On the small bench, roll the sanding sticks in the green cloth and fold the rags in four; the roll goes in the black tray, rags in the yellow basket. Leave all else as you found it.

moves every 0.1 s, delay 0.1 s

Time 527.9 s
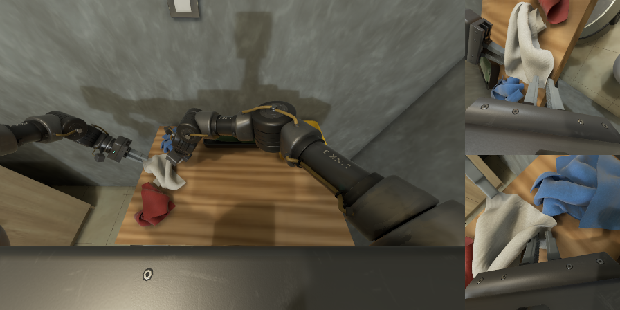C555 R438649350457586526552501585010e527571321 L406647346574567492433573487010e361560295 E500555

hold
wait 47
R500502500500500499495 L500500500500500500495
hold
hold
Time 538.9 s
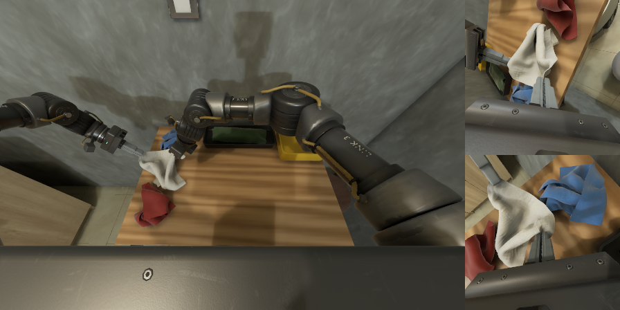C555 R447630345453587515539505592002e541558328 L409629343571569484430571496002e360546295 E500555

R527457490495490500500 L520459493500510501500
R530457490495490500500 L524459493500510501500e506473505
R531458490495490501500 L525460492500510502500e509472506
R531459490496490501500 L526460492500510502500e510472506
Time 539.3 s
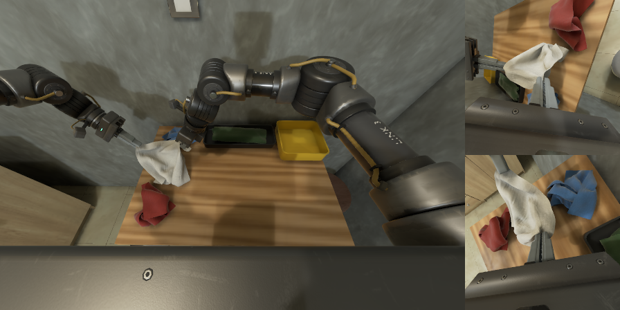C555 R456615342452588505529510595002e550550330 L416614341567570476428570504002e361539296 E500555

R532460490496490500500 L526461492500509502500
R534462490496490500500 L528463493500509501500
R536464491496491500500 L531466493500508501500
R539467491496492500500 L535468494500507501500
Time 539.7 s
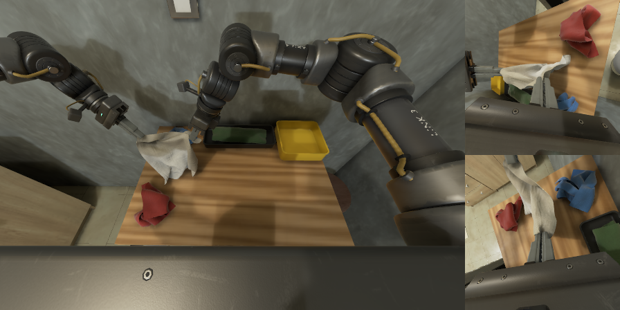C555 R471598337451587493514516598002e567539331 L428597337561572468428568515002e367527299 E500555

R543471492497493500500 L538472494500506502500
R545475493497494500500 L541476494500506501500
R547479494497495500500 L544480495501505501500
R549483495498496500500e544491490 L546484496500503500500
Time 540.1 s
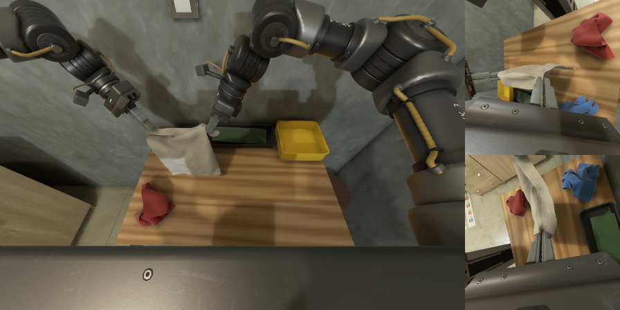C555 R485588335452587487507519598002e578534329 L441588335557574464428566521002e372523302 E500555

R550488496499497500500e547491487 L548488497500502500500
R551491497e547486483 L549492497
R551495497499499500500e546489481 L550494497
R551496498e545494480 L550496498
